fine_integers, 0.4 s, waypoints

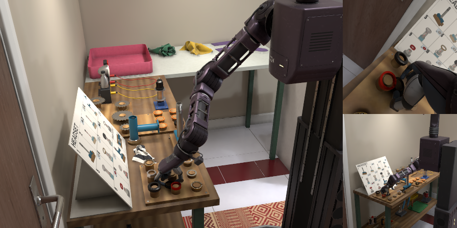R 475 15 817, -2 0 -100, 100 -4 -2, 20, tips 14 16 91, 14 60 92, 6 38 53, -8 36 47, -18 35 42. Base. Camera 611 913 1557, -15 -88 -46, -98 19 -4
47473,1477,81669,-22615,-21634,191,2023,1351,1632,9102,1417,6043,9195,559,3787,5298,-850,3567,4701,-1819,3529,4239,0,0,0

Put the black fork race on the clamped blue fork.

47584,1351,83543,-22611,-21633,195,506,1346,2070,8933,1457,5494,9007,561,3789,5289,-882,3503,4778,-1785,3535,4219,3,-2,-1
